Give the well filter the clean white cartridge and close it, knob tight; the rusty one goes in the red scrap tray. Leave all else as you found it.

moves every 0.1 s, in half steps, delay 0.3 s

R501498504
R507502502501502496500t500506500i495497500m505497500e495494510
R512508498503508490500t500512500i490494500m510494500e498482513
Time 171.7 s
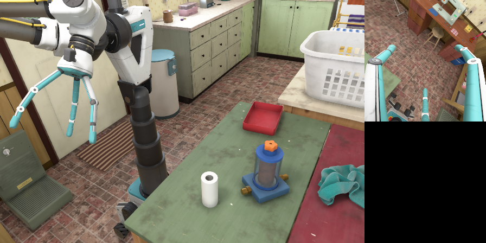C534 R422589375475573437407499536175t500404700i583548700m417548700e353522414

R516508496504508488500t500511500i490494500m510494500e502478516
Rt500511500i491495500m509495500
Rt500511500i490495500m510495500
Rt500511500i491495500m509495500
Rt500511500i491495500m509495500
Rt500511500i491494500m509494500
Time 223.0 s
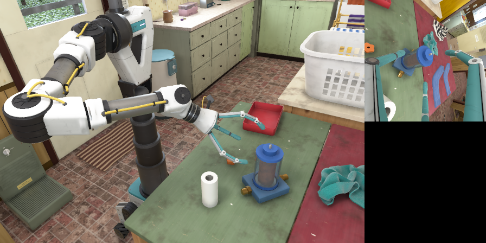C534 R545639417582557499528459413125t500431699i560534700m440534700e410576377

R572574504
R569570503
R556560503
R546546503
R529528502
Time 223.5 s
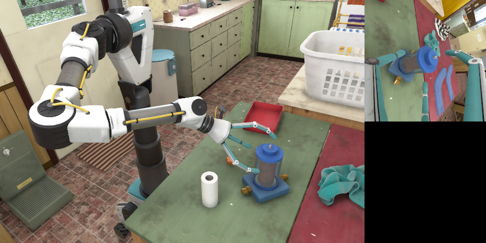C534 R557651417582557500528460413125t500431699i560534700m440534700e421582377

hold
hold
hold
hold
hold
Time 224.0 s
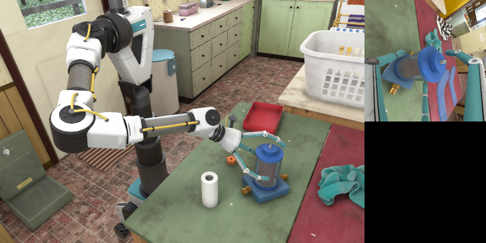C534 R564659417582557499528460413125t500431699i560534700m440534700e430587379

hold
Rt500506501i496498500m504498500
hold
Rt500505500i496498500m504498500
Rt500504500i496497500m504498500
Rt500504500i496497500m504498500
Rt500505500i496497500m504497500
Rt500504500i495498500m504497500
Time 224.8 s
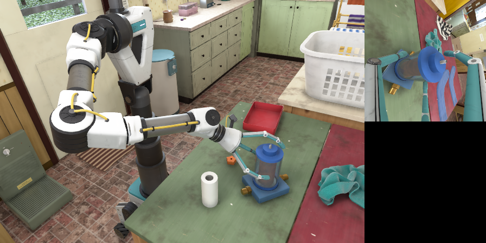C534 R565659417582557499528459413114t500438700i556532699m445532700e430588379

Rt500504500i495498500m504497500
Rt500505500i495498500m504498500
Ri496497500m504498500
Rt500500499i496497500m504498500
Rt500499500i496497500m501500500
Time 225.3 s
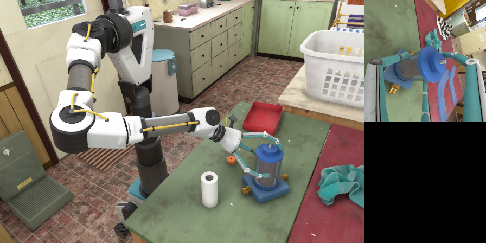C534 R565659417582557499528459413099t500445700i548528699m451528700e430588379

Rt500502500i498499500m501499500
Rt500516499i482490498m519489498
Rt500530496i464480493m537479493
Rt500539492i453473486m548472487
Ri455474487m548471487
hold
Rm548469486
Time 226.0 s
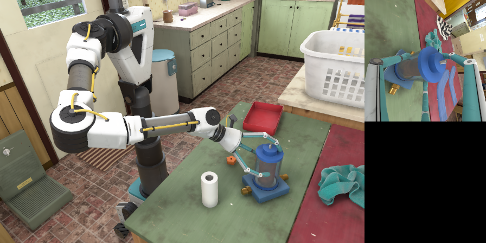C534 R565659417582558499528460413089t500448699i542524699m455527699e430587379

Rm547469486
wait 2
R496486501
R496474501
R496460501
R496450501i459477488m548469486
R496444501
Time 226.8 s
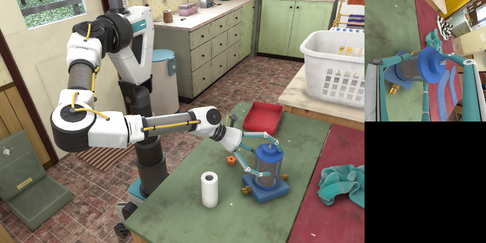C534 R565658417581558499528460413087t500450698i540524699m455527699e430587379

R496442501
R496440501i462478489m550472486
R497434503
R497416503
R497396503e488446490
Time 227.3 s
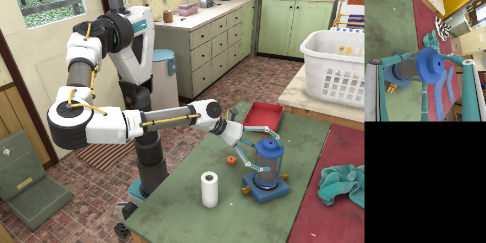C534 R565652417581558499528460413086t500448698i537522698m453525699e429584378

R497382503
R499370504
R501364504
R499366504
R499386504
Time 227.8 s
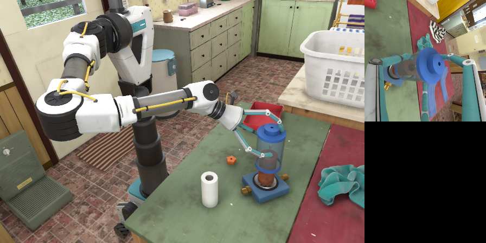C534 R564634417582557499528459413086t500449698i538523698m453526699e428576377

R499410504
R499444504
R499470504
hold
hold
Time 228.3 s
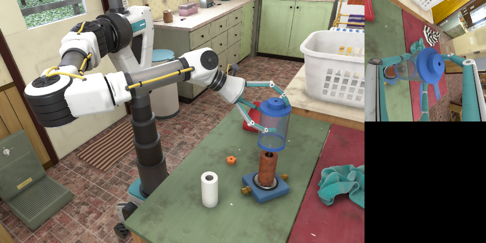C534 R565612417582557499528459413086t500449698i538523698m453526699e427566376

hold
R514496527498498501500
R530498553499496503500t499537494i463478490m550470486
R549504582499492504500e581498513
R561514599498488505500e599500520
R564534607499484504500e597510522
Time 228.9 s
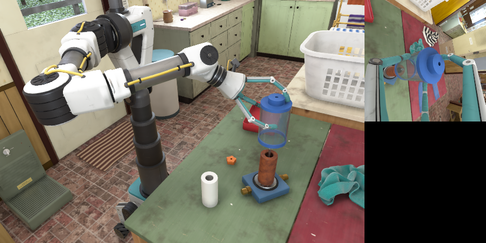C534 R565610417582558499528459413086t500449698i538523698m453526699e427565376

R560556602499482503500
R555578593500482500500t499537493i464478490m551470485
R551590583500482500500
R548598579500480500500t499538494
R547602577500480500500t499538494i464479491
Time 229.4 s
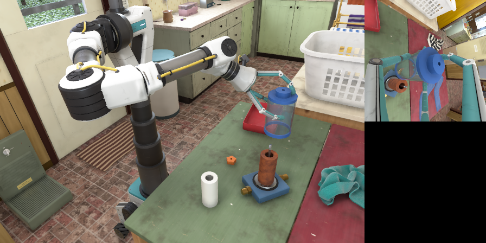C534 R576615435580560506536460416086t500449698i538522698m453526699e446566380

R544604575499480498500t499538493
R544606575499482498500t499537493
R539612567500484500500t499537493e552552539
R534614558500486500500t499537493
R523612541500490500500t499537493i465479491m551469484
